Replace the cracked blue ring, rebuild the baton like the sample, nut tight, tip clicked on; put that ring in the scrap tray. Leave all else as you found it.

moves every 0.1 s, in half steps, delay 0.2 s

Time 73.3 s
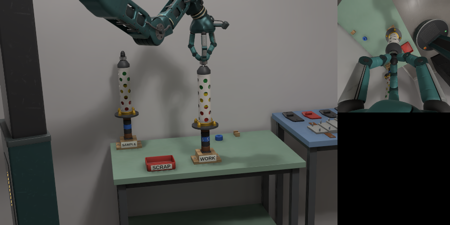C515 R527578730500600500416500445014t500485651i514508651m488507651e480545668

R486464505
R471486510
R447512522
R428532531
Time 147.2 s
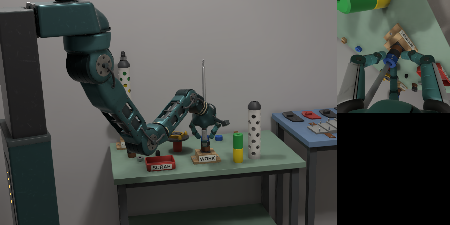C515 R527657726503590544410522462038t500472653i523513652m476514652e471630645

Rt500504499i498499499m503498499
Rt500509497i495497497m508495497
Ri495497497m509495497
Rt500505498i498499499m505497498
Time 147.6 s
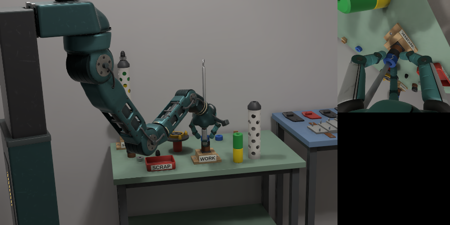C515 R527657726504590544410522462035t500473653i520512652m477514652e471630645

Rt500504499
hold
hold
R500476500t500505498m505497498
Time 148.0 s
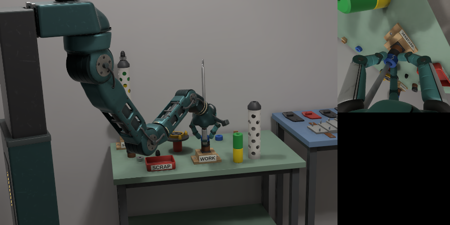C515 R527657726504590544410522462032t500474652i517510650m477513652e471630645

R500452500
R500428500i499500500m506497498
R500418500
R500410500
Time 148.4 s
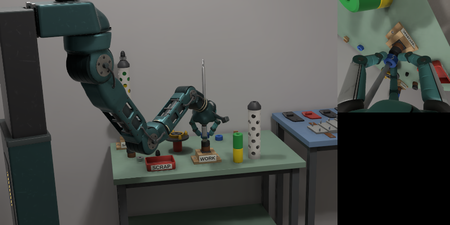C515 R527650726504590544410522463032t500474652i517510650m477513652e473628647

R500410500t500505499
R500410500
R500412500t500506498m507496498
R500412500i499499500
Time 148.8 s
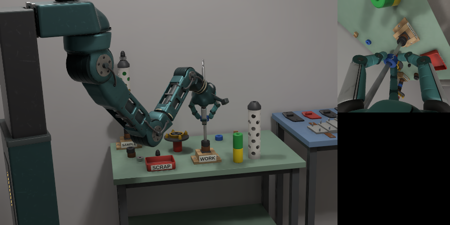C515 R527632726504590544410522463031t500474652i517510650m477513652e477621652

R500410500
R500410500m507496497
R500412500
R500412500
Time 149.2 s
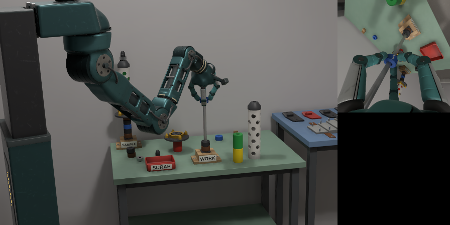C515 R527611726504590544410522463030t500474652i516509650m477513652e482612659

R500412500
R500412500
R500410500
R500410500
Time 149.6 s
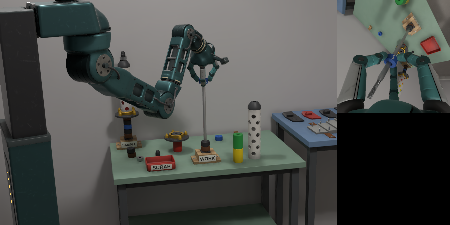C515 R527595726504590544410522462030t500474652i515509650m477513652e487600666

R500414500
R498424500
R494438500
R472464504498498500500
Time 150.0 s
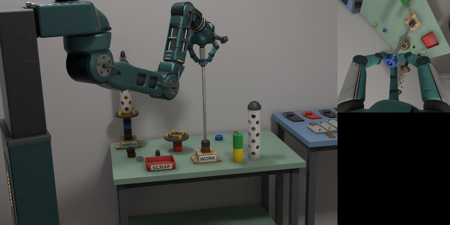C515 R527575726504590544410522462030t500474652i515509650m477513652e491586670

R448488507496494498500
R423514511494490498500
R404530510492488499500
R404552504490488499500
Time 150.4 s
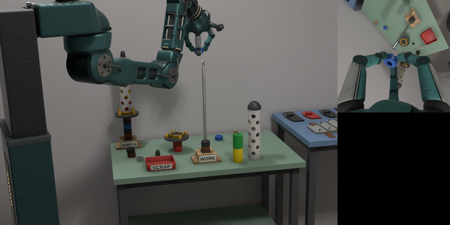C515 R520571727503591542411522460030t500474652i515509650m478513652e486583675

R414568496490488499500
R427584489490488501500
R437592484490488501500
R445596482490490499500
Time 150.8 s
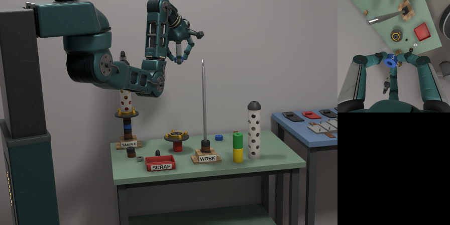C515 R500582727501593536415520451030t500474652i515509650m477513652e474596676

R445596482492488499500
R445596484492488501500
R445596482490488501500
R447596481490490499500
